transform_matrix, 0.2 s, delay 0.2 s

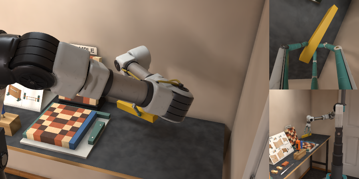R 524 -461 94, 14 -9 -99, 84 -52 17, 30, tips 0 -32 200, 14 9 199, -13 11 199. Base. Camera -566 -448 878, 85 2 -53, 4 -100 2
matrix: 0.531 0.836 0.139 0.524 0.847 -0.523 -0.092 -0.461 -0.004 0.167 -0.986 0.094; gripper: 0.030; thumb: 0.000 -0.032 0.200; index: 0.014 0.009 0.199; middle: -0.013 0.011 0.199
base: 0.000 0.000 0.000

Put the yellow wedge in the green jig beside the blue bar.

matrix: 0.900 0.431 0.060 0.419 0.436 -0.891 -0.126 -0.344 -0.001 0.140 -0.990 0.096; gripper: 0.016; thumb: 0.000 -0.009 0.195; index: 0.014 -0.004 0.197; middle: -0.010 -0.006 0.195
